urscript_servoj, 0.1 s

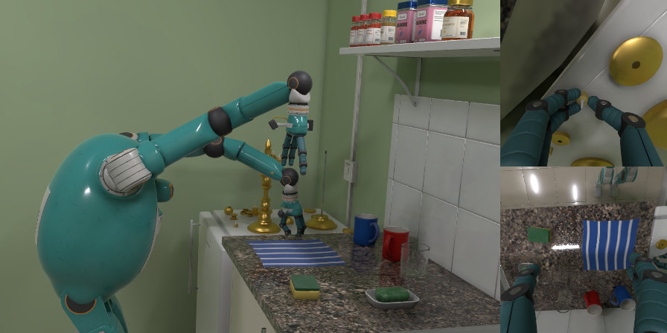R joints 133 5 95 70 74 114 39, 510 -321 367, 0 0 -100, 0 100 0, 126, tips 0 -75 146, 12 74 147, -12 74 147. L joints 111 22 -125 41 -53 61 162, 664 112 21, 16 8 -98, -62 78 -3, 8, tips 0 14 145, 12 -12 147, -12 -11 147. Torso joints 463. Base. Camera -9 -1883 633, 24 96 -17, 97 -23 4
servoj([2.3144, 0.0815, 1.6651, 1.2184, 1.2829, 1.9979, 0.6735]) # right
rq_move(0) # right
set_thumb([0.000, -0.075, 0.146]) # right
set_index([0.012, 0.074, 0.147]) # right
set_middle([-0.012, 0.074, 0.147]) # right
servoj([1.9312, 0.3796, -2.1771, 0.7107, -0.9210, 1.0626, 2.8189]) # left
rq_move(238) # left
set_thumb([0.000, 0.014, 0.145]) # left
set_index([0.012, -0.012, 0.147]) # left
set_middle([-0.012, -0.011, 0.147]) # left
set_torso([0.463])
set_base([0.000, 0.000, 0.0000])

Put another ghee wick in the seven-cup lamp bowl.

servoj([2.3147, 0.0809, 1.6648, 1.2195, 1.2825, 1.9978, 0.6729]) # right
servoj([1.9560, 0.4044, -2.1807, 0.7665, -0.9259, 1.0510, 2.8320]) # left
rq_move(255) # left
set_thumb([0.000, 0.007, 0.142]) # left
set_index([0.012, -0.006, 0.144]) # left
set_middle([-0.012, -0.005, 0.144]) # left
set_base([0.000, 0.000, -0.0002])
